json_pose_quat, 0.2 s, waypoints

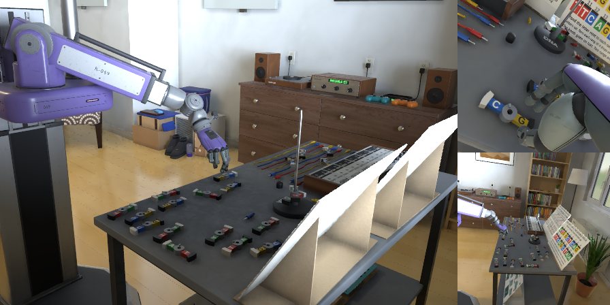R 442 398 47, 2 10 -99, 99 -15 0, 29, tips 15 26 122, 23 70 123, 6 70 123, -8 32 78, -18 32 70. Base. Camera 1295 -597 525, -60 74 -31, 77 64 3
{"arm": {"position": [0.442, 0.398, 0.047], "rotation": [0.034, -0.758, -0.650, -0.041], "gripper": 0.029, "thumb": [0.015, 0.026, 0.122], "index": [0.023, 0.070, 0.123], "middle": [0.006, 0.070, 0.123], "ring": [-0.008, 0.032, 0.078], "little": [-0.018, 0.032, 0.070]}, "base": [0.000, 0.000, 0.000]}

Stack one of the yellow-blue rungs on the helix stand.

{"arm": {"position": [0.445, 0.401, 0.032], "rotation": [0.032, -0.757, -0.652, -0.040], "gripper": 0.024, "thumb": [0.015, 0.030, 0.122], "index": [0.023, 0.068, 0.123], "middle": [0.006, 0.066, 0.123]}, "base": [0.000, 0.000, -0.001]}
